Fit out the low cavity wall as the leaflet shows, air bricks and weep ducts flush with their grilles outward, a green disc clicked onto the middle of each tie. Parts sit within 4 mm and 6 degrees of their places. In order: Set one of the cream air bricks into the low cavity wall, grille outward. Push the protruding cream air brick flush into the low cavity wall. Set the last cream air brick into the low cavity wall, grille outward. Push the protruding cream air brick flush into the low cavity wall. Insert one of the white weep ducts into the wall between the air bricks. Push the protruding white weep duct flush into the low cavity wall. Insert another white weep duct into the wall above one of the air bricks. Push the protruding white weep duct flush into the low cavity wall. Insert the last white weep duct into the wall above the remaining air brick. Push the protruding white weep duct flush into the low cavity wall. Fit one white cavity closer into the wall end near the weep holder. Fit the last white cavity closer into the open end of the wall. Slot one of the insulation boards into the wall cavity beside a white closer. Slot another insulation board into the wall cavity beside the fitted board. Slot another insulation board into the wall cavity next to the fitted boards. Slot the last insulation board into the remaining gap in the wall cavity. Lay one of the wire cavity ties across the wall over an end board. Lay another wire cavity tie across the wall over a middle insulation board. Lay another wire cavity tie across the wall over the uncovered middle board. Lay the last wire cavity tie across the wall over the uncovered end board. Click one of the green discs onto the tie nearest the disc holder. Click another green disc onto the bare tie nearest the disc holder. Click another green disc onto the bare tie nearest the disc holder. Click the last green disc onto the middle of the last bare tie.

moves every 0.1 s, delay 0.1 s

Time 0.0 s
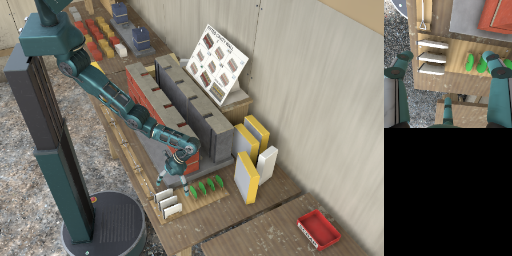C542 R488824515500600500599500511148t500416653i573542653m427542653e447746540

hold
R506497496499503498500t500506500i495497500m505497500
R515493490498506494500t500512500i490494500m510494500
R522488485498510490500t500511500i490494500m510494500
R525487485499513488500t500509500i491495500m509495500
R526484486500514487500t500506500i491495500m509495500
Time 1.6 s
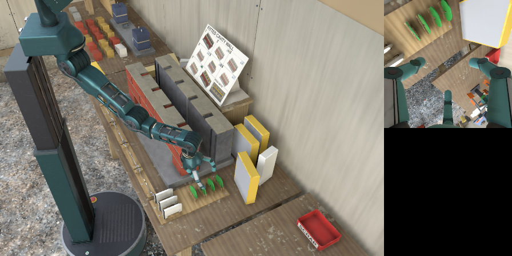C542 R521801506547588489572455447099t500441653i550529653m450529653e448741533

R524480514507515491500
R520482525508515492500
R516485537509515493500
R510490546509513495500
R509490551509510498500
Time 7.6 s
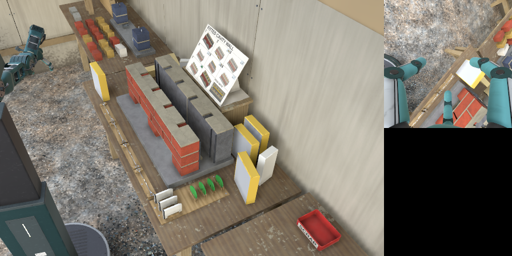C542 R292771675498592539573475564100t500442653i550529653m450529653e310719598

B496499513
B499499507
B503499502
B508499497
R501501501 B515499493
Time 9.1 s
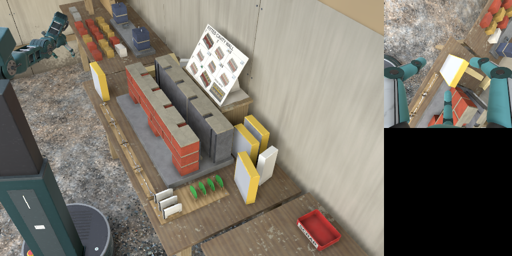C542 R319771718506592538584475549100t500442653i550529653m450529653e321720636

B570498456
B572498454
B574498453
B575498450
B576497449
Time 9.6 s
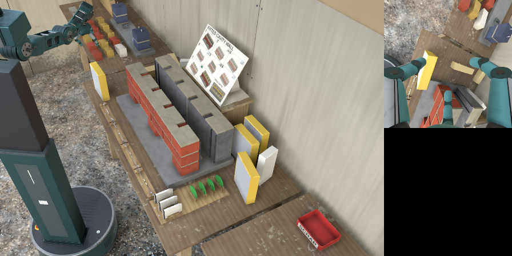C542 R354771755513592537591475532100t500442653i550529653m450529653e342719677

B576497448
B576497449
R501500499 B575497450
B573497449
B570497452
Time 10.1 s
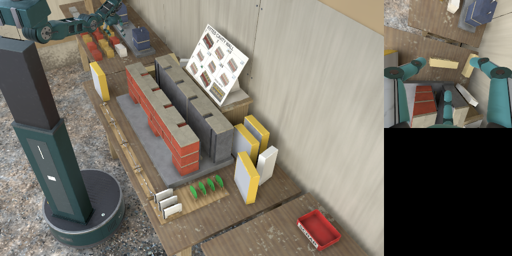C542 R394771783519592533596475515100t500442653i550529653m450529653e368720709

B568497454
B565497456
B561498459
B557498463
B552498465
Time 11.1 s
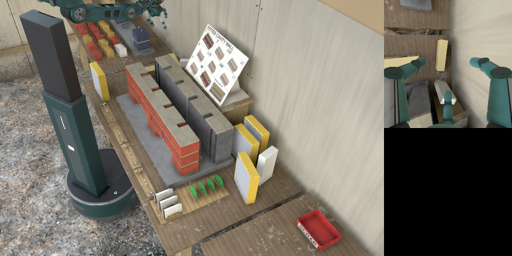C542 R455771809527592528596475491099t500442653i550529653m450529653e410720742

B517499490
R498498499 B510499493
hold
hold
hold
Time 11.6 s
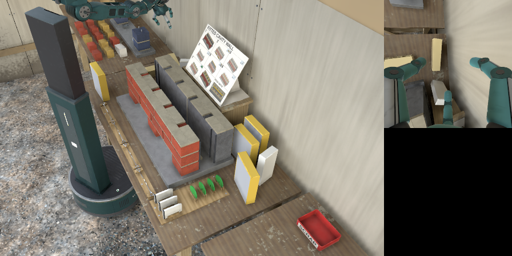C542 R462771811527592527596475488100t500442653i550529653m450529653e417720746

hold
R500501501
hold
hold
hold
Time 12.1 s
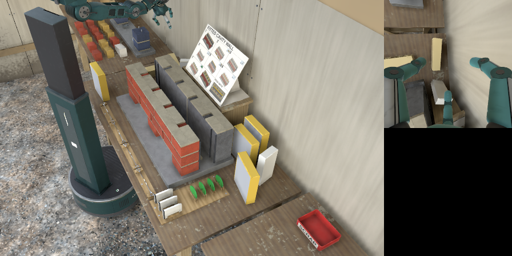C542 R462771811528592527596475488100t500442653i550529653m450529653e417720746

hold
R500500499 B500500500
R500505500e500505500
R500514500e500514500
R500522500e500520500
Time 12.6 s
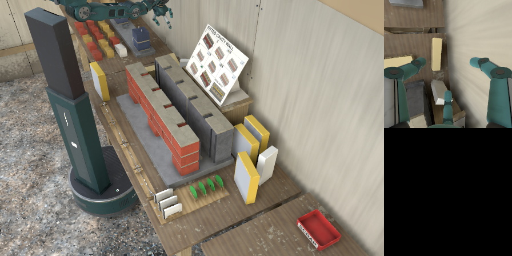C542 R462773811528592527596475488100t500442653i550529653m450529653e417722746

R500527501e500522500
R500525500e500522500
R500521500e500521500
R500519500e500521500
R500518500e500521500
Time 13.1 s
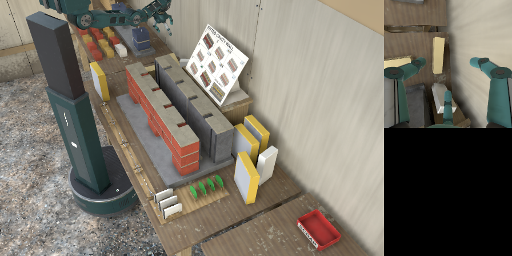C542 R462785811528592527596475488100t500442653i550529653m450529653e417731746

R500512500e500517500
R500504500
hold
hold
hold
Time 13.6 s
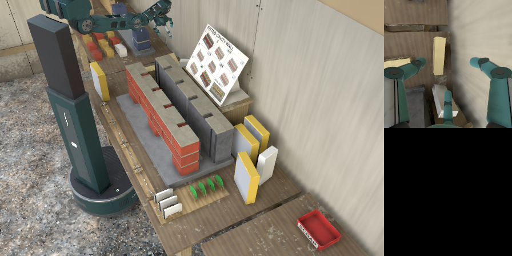C542 R462789811528592527596475488100t500442653i550529653m450529653e417738746

hold
R496516497
R490532493501500501500
R484544489500500502500
R479546487500500503500
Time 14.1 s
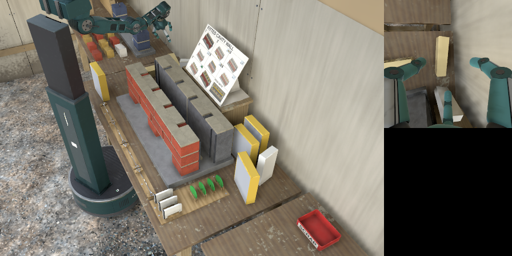C542 R459797809527592528596476488100t500442653i550529653m450529653e415744744

R471545485498500503500
R465541483496500503500
R462537482493499502500
R461536480492499501500
R463537479492499500500
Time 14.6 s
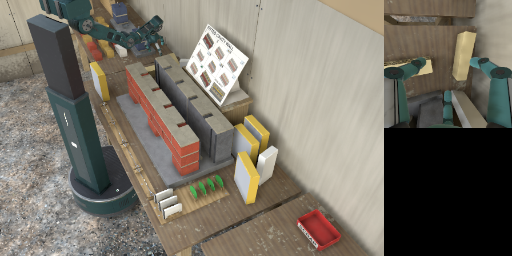C542 R443819800523595521597479490100t500442653i550529653m450529653e405764738

R467538480493499499500
R476535485494499499500
R485529491496499500500
R494517497
hold
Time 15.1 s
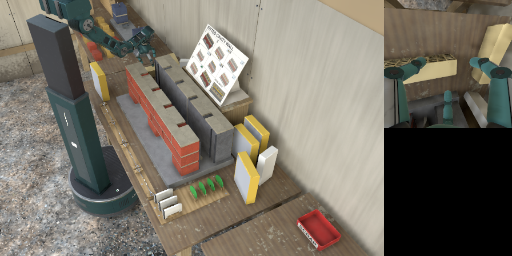C542 R430836792523597512597477494100t500442653i550529653m450529653e393776732

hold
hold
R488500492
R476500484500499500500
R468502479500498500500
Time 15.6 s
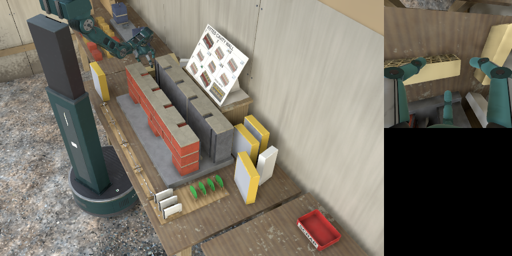C542 R427837790523597512597477494100t500442653i550529653m450529653e392777731

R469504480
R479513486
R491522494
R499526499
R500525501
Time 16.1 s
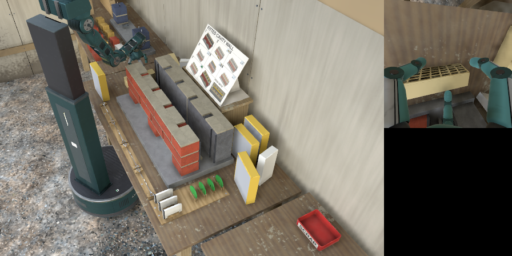C542 R416844783523597512597477496100t500442653i550529653m450529653e383786721

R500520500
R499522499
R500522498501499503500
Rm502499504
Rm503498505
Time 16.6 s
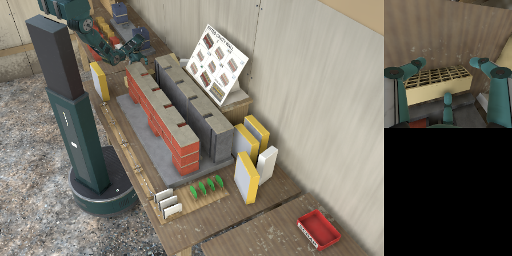C542 R416846784527596509596474497101t500442653i550529653m448530649e383785723

Rm503498506
R500516497
R500505498m504498507
R500492498
R501481498
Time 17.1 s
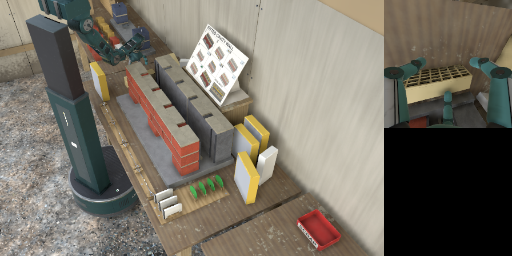C542 R416844783525596508597475497099t500442653i550529653m450529655e383785723

R501473499m501499501
R500478499m499500498
Rm498501497
hold
Rm499501498
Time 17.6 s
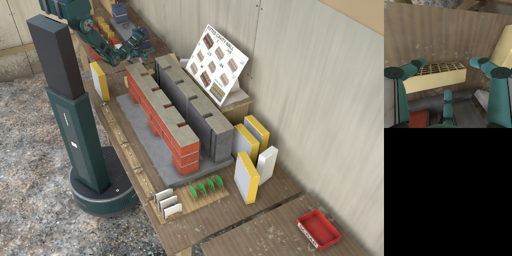C542 R416837783523597512597478496099t500442653i550529653m450529653e383786722

hold
hold
hold
R499501500e499495499
Re499490499
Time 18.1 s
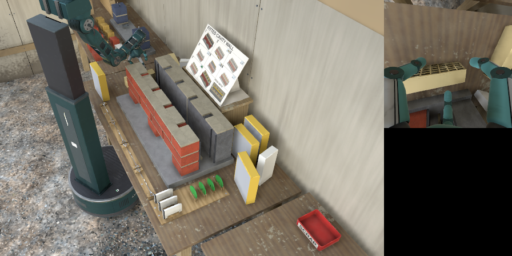C542 R416837783523597512597478496100t500442653i550529653m450529652e383786722

Re499486499
Re499484499
Re499484499
R500499499e500486499
Re500490499
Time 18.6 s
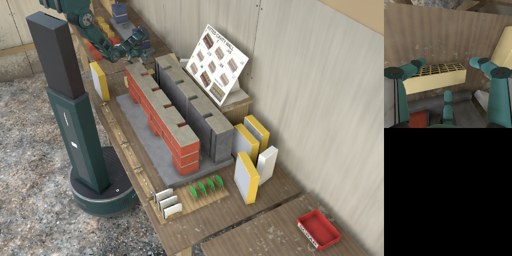C542 R416837783523597512597478496100t500442653i550529653m450529652e383777721

hold
hold
hold
hold
R496500488
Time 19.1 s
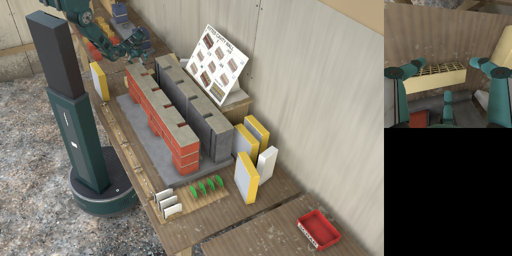C542 R416837783523597512597478496100t500442653i550529653m450529652e383776721

R492501475500499500500
R489504469
R491507472500499500500
R494515483
R498522494
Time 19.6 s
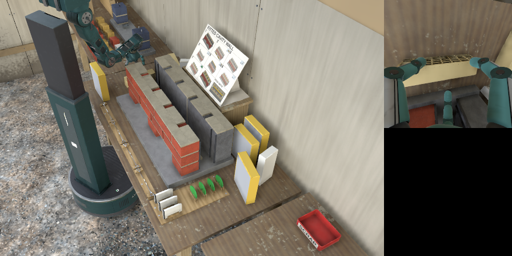C542 R412840771522597513597478498100t500442653i550529653m450529652e377781710

R500524500
R501522501
R501517500
R500513499
hold
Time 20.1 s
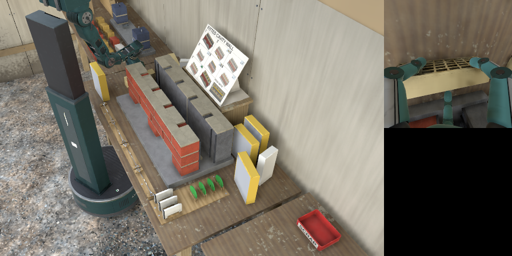C542 R412850771522597512597478498100t500442653i550529653m450529652e377781711

R500502500
hold
hold
Rt500512500i491495500m509495500
Rt500514500i488493500m514492500
Rm512493500
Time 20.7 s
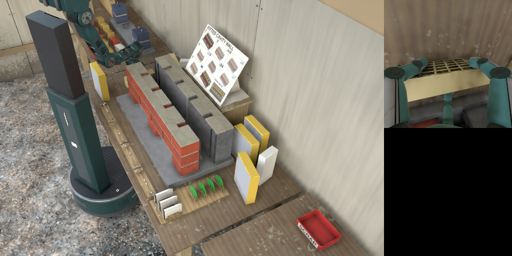C542 R412851771522597512597478498089t500448653i546527653m454527652e377781711

hold
Rt500503499m505497500
Rt500504498i496498499m508496499
Rt500505498i495497499m510494499
Rt500505498i494497499m512493498
Rt500505499i494496499m514492498
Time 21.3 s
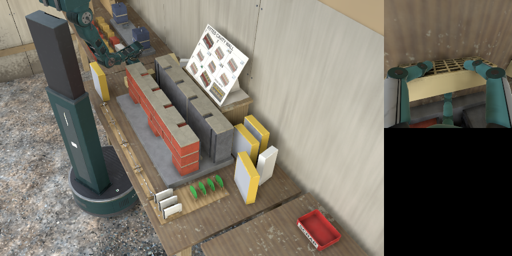C542 R412851771522597512597478498072t500456652i539523652m461522653e377781711

Rt500505500i493496499m516491497
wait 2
R500488500
R500475501
R502467503
R503467506500501499500
R506469513501503499500
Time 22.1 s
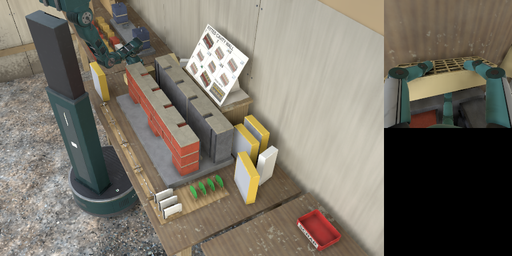C542 R413841771523597512597478497072t500456652i539522652m461522653e377781711

R509474519501504498500
R507484514
hold
hold
R500499500500500500500
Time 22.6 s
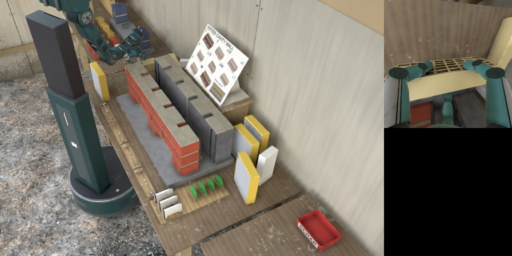C542 R416832777525596512597476493072t500456652i539522652m461522653e380779715

hold
R501498502500501500500
R506491512500504498500
R512481524501508496500
R517472533502513495500
